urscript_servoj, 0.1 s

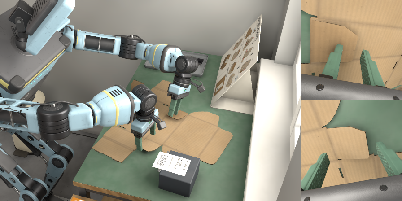R joints 133 5 -103 64 -76 79 -112, 611 4 45, 3 7 -100, -19 -98 -8, 80. L joints 109 30 -61 59 91 -94 15, 650 210 29, -9 -41 -91, -19 -89 41, 31. Torso joints 285. Base. Camera 980 -960 1046, -27 74 -62, 93 36 2
servoj([2.3190, 0.0870, -1.7897, 1.1118, -1.3314, 1.3771, -1.9523]) # right
rq_move(69) # right
servoj([1.9063, 0.5164, -1.0713, 1.0311, 1.5967, -1.6483, 0.2620]) # left
rq_move(183) # left
set_torso([0.285])
set_base([0.000, 0.000, 0.0000])

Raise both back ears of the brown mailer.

servoj([2.3113, 0.0823, -1.7927, 1.1034, -1.3338, 1.3763, -1.9604]) # right
servoj([1.8981, 0.5118, -1.0718, 1.0232, 1.6004, -1.6431, 0.2556]) # left
